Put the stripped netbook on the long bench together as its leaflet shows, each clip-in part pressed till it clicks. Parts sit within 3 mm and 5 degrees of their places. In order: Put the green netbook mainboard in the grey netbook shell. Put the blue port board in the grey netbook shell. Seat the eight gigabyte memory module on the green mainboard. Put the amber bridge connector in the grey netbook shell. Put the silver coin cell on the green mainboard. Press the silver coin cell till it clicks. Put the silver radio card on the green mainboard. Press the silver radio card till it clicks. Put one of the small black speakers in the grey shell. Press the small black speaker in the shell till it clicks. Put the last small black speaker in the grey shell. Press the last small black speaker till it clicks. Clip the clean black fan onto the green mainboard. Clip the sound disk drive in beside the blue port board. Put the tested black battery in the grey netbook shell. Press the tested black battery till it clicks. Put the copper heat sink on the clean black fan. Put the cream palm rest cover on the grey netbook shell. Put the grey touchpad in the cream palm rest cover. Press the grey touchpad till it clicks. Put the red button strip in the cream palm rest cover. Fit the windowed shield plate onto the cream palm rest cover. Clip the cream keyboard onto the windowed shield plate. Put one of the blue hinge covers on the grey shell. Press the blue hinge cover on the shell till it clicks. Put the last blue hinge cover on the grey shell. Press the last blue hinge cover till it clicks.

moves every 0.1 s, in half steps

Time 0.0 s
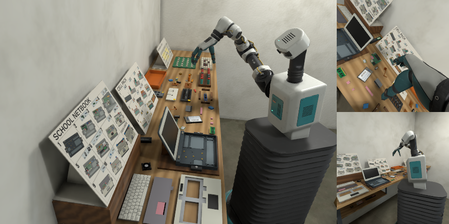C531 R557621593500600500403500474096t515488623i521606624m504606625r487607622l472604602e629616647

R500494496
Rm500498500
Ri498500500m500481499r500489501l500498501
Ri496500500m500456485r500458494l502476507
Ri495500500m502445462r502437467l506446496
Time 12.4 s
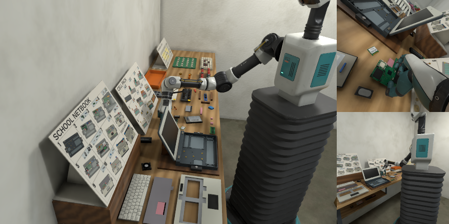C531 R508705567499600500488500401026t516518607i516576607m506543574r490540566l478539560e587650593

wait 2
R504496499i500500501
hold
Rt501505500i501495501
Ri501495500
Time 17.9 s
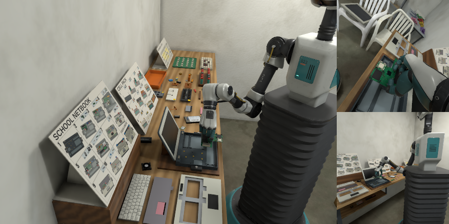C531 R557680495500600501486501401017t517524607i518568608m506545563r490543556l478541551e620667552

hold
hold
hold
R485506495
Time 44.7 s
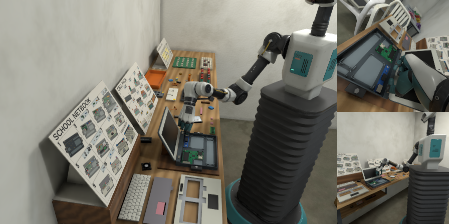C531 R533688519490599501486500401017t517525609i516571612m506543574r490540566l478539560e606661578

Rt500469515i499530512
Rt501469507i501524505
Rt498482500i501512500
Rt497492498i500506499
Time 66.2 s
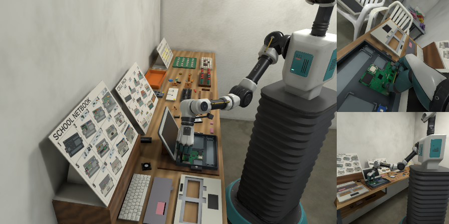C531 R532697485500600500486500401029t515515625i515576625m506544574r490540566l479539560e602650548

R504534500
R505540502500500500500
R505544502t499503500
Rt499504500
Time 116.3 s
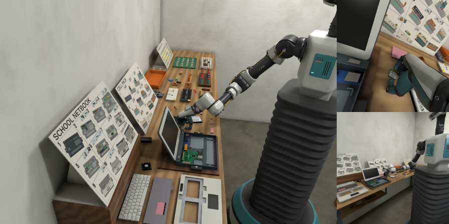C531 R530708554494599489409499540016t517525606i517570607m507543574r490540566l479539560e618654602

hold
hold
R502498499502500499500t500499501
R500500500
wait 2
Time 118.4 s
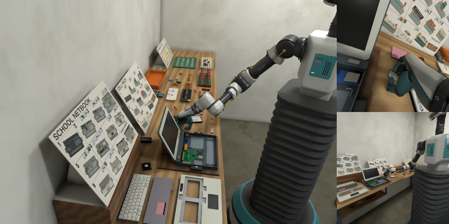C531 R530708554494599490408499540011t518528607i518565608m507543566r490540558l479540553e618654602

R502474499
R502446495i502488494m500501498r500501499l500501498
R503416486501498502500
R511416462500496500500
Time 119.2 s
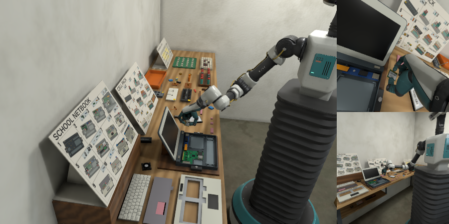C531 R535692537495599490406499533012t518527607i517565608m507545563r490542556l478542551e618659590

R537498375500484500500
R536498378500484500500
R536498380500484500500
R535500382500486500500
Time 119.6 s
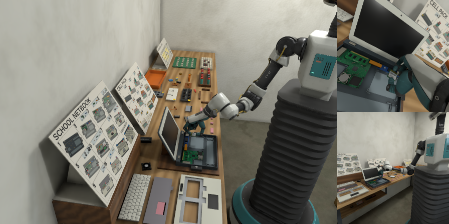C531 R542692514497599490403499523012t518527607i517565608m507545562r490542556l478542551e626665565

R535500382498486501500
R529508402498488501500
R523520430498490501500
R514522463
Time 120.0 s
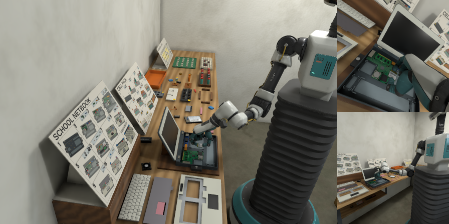C531 R547694494498599489401499515012t518527607i517565608m507545562r490542556l478542551e631665549

R507514485
R503502497
hold
hold
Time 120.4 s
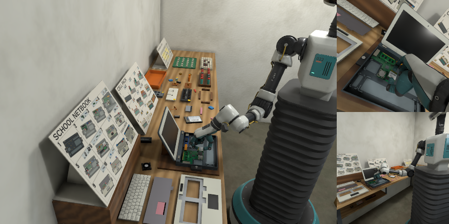C531 R548696492498599488401499514012t518527607i517565608m507545562r490542556l478542551e632665547

hold
hold
R503496503
Rt499511494r500501500
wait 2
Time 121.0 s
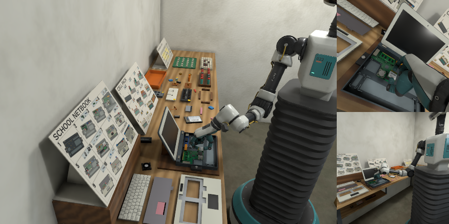C531 R548696493498599488401499514012t517527607i517565608m507545562r490543556l478542551e633665548

R501504497506498498500
R501512497509498495500
R501520497509500495500
R502520499
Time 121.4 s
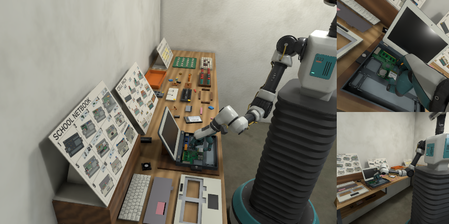C531 R548698493500600492401501513012t517528607i517565608m507545562r490543556l478542551e632664546

R502512499
hold
hold
hold
R502498499498500501500
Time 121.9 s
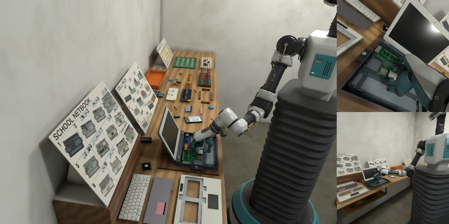C531 R548700493501600493401502514012t517528607i517565608m507545562r490543556l478542551e632664546

R502502499494500500500
R502506499492500501500
R503506501
R503506501
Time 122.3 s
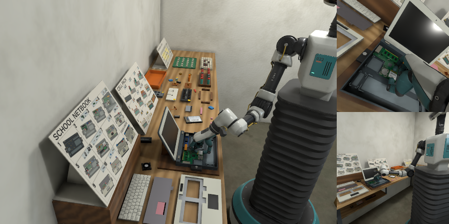C531 R548702492500599489401502514012t517528607i517565608m507545562r490543556l478542551e632665547

R503506501
hold
R502496499
hold
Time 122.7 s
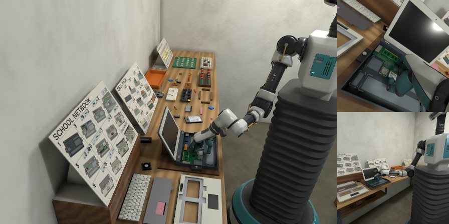C531 R548702492500599489401501514012t517528607i517565608m507545562r490543556l478542551e632665547

hold
hold
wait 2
Rt500506497i501493497
Rt500501500i500499500
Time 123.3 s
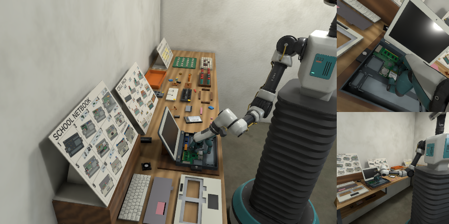C531 R548702492500599489401502514012t517528607i517565608m507545562r490543556l478542551e632665547

Rt500498500i500502500
Rt500495501i500504500
Rt500496500
Rt500499500
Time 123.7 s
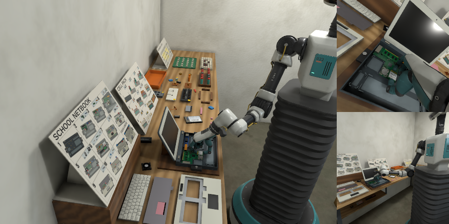C531 R548702492500599489401502514018t517524608i517568608m507545562r490543556l478542551e632665547

hold
Ri499501500
R503494501502500499500
R496488501504500500500
R490486502511500500500i500501500m500500501r500500501l500500501
R479488501518500502500m500499505r500498503l500499504
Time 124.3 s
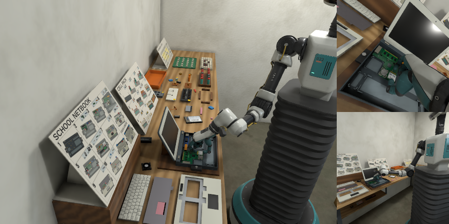C531 R547701492500600491401501514018t517524607i517569608m507545563r490543556l478542551e631664546

R479492501517500500500t500500499m500498507r500499503l501497504
Ri500499499m500498508r500498506l500499504
Rm500500506r500499504l500500503
R503496501501500502500m500500504r500500504l500500503
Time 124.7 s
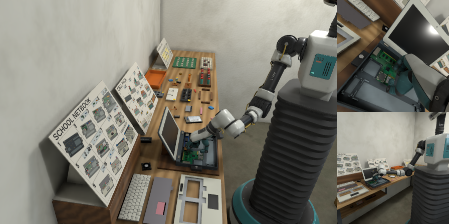C531 R544701493500600500401501514016t517524606i517569607m507543572r490541562l478540556e628662543

Rr500500502
Rr500500502l501500502
Rm500500501r500500502
R502500499500498500500r500500502l501500501
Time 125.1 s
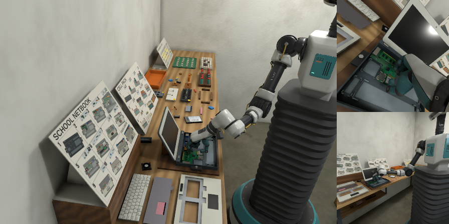C531 R544700493500600500401500514016t517524606i517569607m507543574r490541565l479540559e629662543

R502504499
R503510501
R503514501l500500501
R503516501
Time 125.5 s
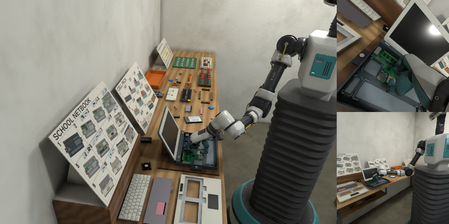C531 R544702493500600500401500513016t517525606i517569607m507543574r490541566l479539560e629662543

R503522501
R501526502t501500501
R501528502t501500502i500500501
R501530502
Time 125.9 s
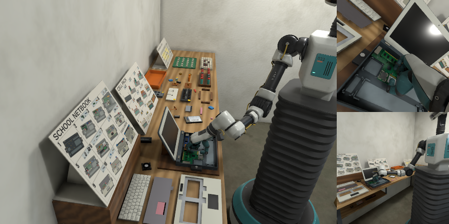C531 R544702493499600499401499513016t516525604i517569607m507543574r490541566l479539560e628662543

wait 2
Rt502500503
R501520502
R501508502
R501496502t503500504i500501502
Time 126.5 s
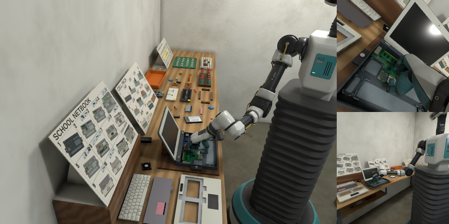C531 R544702493500600500401500513016t516525606i517568608m507543574r490541566l479539560e628662543

R501486502
R503474501
R504466500i500500499
R504464499t499500499
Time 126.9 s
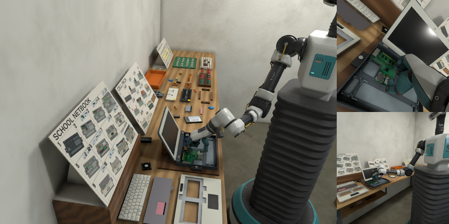C531 R543698493500600500401500513016t519525609i517569608m507543574r490541566l479539560e628662543

R504474500t498500498
R502484499
hold
hold
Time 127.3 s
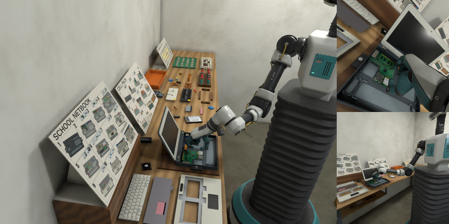C531 R543696493500600500401500513016t517525607i517569608m507543574r490541566l479539560e628661542

hold
R503496501
R503486501t500496500i500504500
R503468501
R502460499
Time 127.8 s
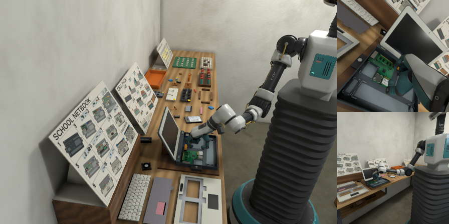C531 R543693493500600500401500513021t517522607i517573608m507543574r490541566l479539560e628661542

R502470499
hold
Ri499500500
hold
R503496501
R503486501e498490501
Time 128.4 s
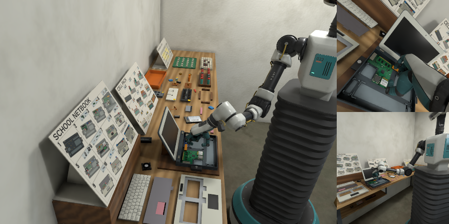C531 R543691493500600500401500513022t517521607i516573608m507543574r490541566l479539560e627661542

R503470501e498474501
R502450499e498456501
R504440499e498446501
R504440500e498444501
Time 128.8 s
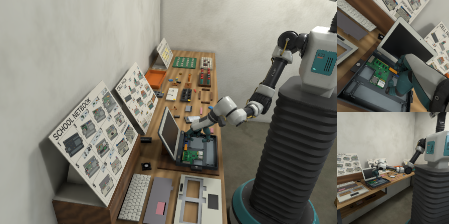C531 R543683493500600500401500513022t517521607i516573608m507543574r490541566l479539560e627654541

R504446500e499446503
R503450501e499448503
R502460499e499452503
R503476501e501464504
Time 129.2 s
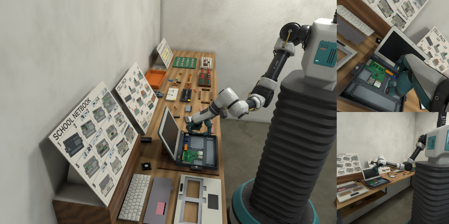C531 R543674493500600500401500513022t517521607i516573608m507543574r490541566l479539560e627644541

hold
hold
hold
hold
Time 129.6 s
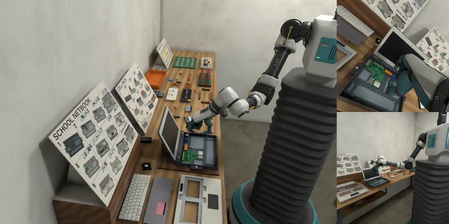C531 R544673493500600500401500513022t517521607i516573608m507543574r490541566l479539560e627642542

hold
R496498523
R489502551500498500500
R481510586499496498500
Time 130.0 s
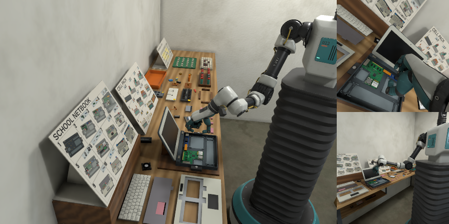C531 R542674497500600500401500513022t517521607i516573608m507543574r490541566l479539560e627643545

R478514606
R474520620499496498500
R474522625499494498500
R473520623499494498500
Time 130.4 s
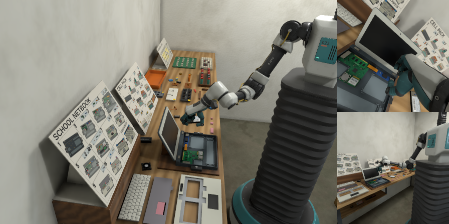C531 R537678518501600499400501510022t517521607i516573608m507543574r490541566l479539560e622645568

R473520623501494497500
R473520623
R474520625499496498500
R474520625499496498500
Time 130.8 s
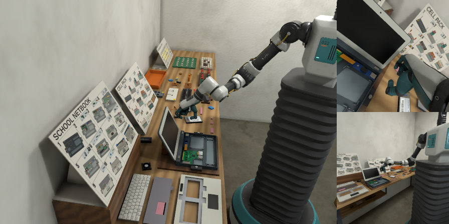C531 R532683542503600500400503507022t517521607i516573608m507543574r490541566l479539560e616638595

R473520623499494498500
R473522623501494497500
R473522623
R474524619499496498500
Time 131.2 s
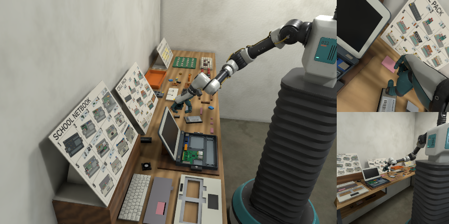C531 R527688565504600500400504503022t517521607i516573608m507543574r490541566l479539560e611621616

R476528607499496498500
R481536580
R490540547500498500500
R497530520
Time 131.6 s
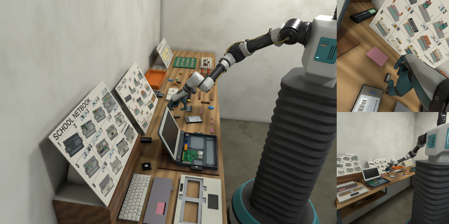C531 R523695582506600499400506501022t517521607i516573608m507543574r490541566l479539560e610615622

hold
hold
hold
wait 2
R501496497
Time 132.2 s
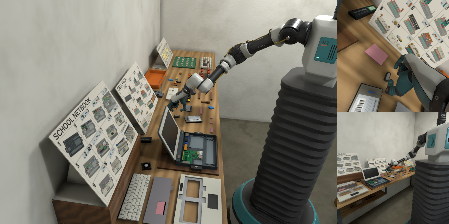C531 R523697583505600499400505501022t517521607i516573608m507543574r490541566l479539560e611616621

R500496496
hold
hold
hold
R504516500
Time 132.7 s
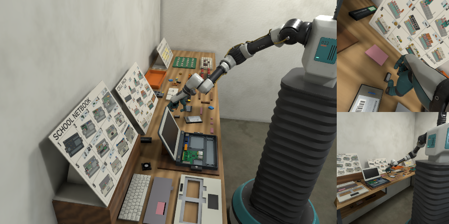C531 R522696582505600499400505501022t517521607i516573608m507543574r490541566l479539560e610617621

R507536502502498499500
R507548502
R504542499
R503524497
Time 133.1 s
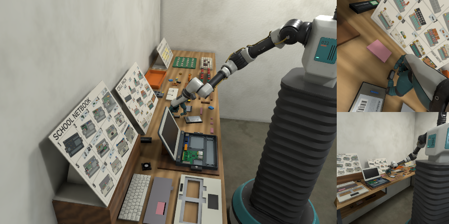C531 R523704583506600500400506500022t517521607i516573608m507543574r490541566l479539560e613624616

R503508497
R502498499
hold
hold
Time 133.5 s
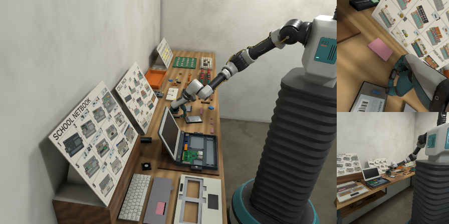C531 R523706583506600500400506500022t517521607i516573608m507543574r490541566l479539560e614625615

Rt500505500i500495500
R499496498
R499496498499498503500i501495500
Rt500498499i500499499
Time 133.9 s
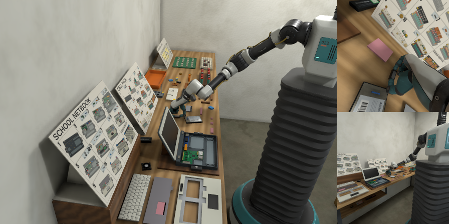C531 R523706583505600500400505499017t517524607i517570608m507543574r490541566l479539560e614625615

R502496499500500500500t500501498i501496498m500500499r500500499l500500499
Rt500505498i501494497m500500497r500500497l500500497
Rt500507498i501493497l501500497
Ri501494498m500500497r500500497
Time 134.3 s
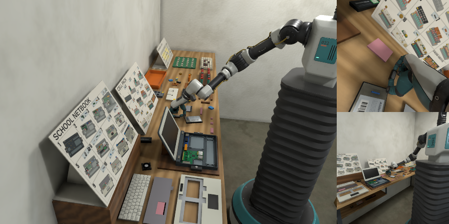C531 R523706583505600500400505499017t517524606i517568607m507543572r490541564l479539557e614625615

Rt501508498i501492498m500500497r500500497l501501498
Rt501510497i502490497m500500497l501500498
Rm500500497r500500497l500500498
Rt501511496m500500497l500500498
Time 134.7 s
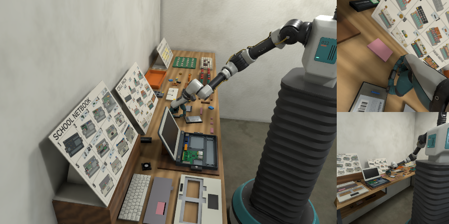C531 R523706583505600500400505499017t517524607i518568608m507543568r490541560l479540555e614625615

Ri501489495m500500497r500500497l500500498
Rm500500497l500501498
hold
Rm500501498r500501498l500501498
R502496499
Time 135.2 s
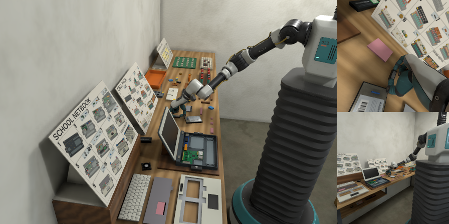C531 R523706583505600500400505499017t517524607i517569608m507544564r490541558l478541552e614625615

R502478499
R503456497m500501499r499501499l500501499
R504426488
R510414471
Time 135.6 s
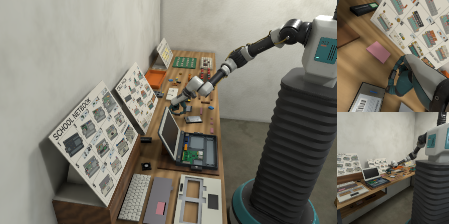C531 R523699582505600500400505500017t517524607i517568608m507545563r490542556l478542551e612619620

R522430434500502500500
R533458398500504500500
R539484376
R539492370500504500500
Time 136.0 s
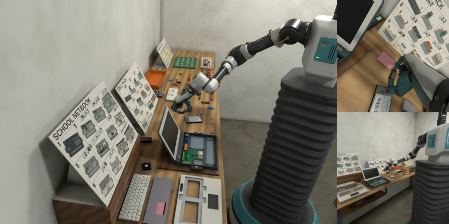C531 R528690567505600500400505501018t518524607i517568608m507545563r490542556l478542550e612621618

R539496370500504500500
R539498370500504500500
R540500372502504499500
R540500372502504499500
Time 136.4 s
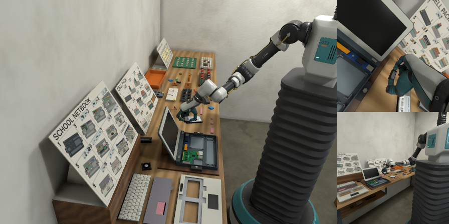C531 R535690543505600500400505504018t518524607i517568608m507545563r490542556l478542550e619640596

R540498372500504500500
R540498372500504500500
R542498371500504500500
R541498374500504500500
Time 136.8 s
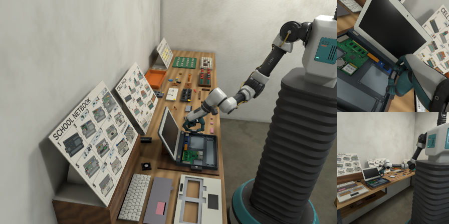C531 R543690519505600500400505507018t518524607i517568608m507545563r490542556l478542550e627648569

R541498374500504500500
R541496374500504500500
R541496374498504501500
R541498376498504501500
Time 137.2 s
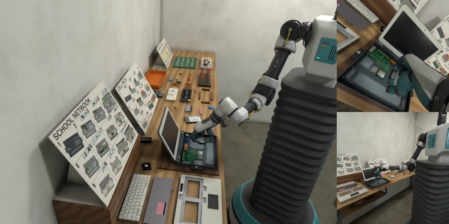C531 R549690498505600500401505509018t518524607i517568608m507545563r490542556l478542550e632646546

R540500378498504501500
R537504388500504500500
R529516412
R520526444
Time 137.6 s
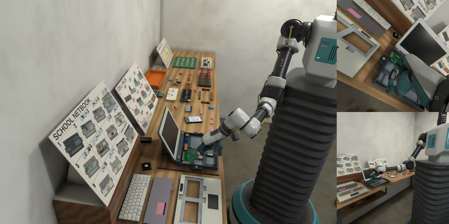C531 R556691475505600499401505512018t518524607i517568608m507545563r490542556l478542550e635639529

R510522475
hold
hold
hold
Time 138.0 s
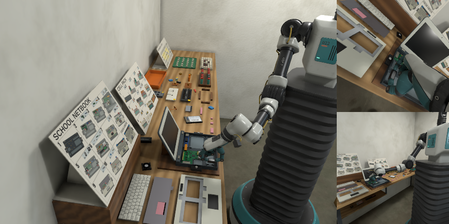C531 R557695470505600499401505512018t518524607i517568608m507545563r490542556l478542550e635637527

hold
hold
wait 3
R501506504496500501500
R501518504494500502500
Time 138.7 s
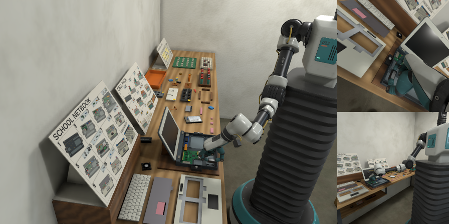C531 R557695470505600499401505512018t518524607i517568608m507545563r490542556l478542550e635637527

R501524504494500502500
R503522501
R503512501
R503504501
